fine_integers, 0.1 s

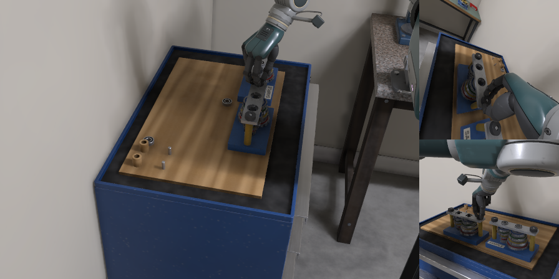R 420 -203 123, 2 2 -100, 56 82 3, 18, tips 15 30 124, 24 63 125, 6 64 125, -10 42 57, -22 41 51. Base. Camera 334 949 831, 14 -77 -62, -98 -21 3
42020,-20251,12345,9261,29923,413,1795,1460,3016,12382,2388,6270,12543,615,6352,12521,-995,4159,5651,-2169,4129,5099,0,0,0

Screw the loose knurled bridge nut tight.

41928,-20369,12208,13427,28224,281,313,1695,4884,11813,2195,5200,12205,583,5325,12114,-1000,4346,5560,-2163,4216,5108,0,-10,-2
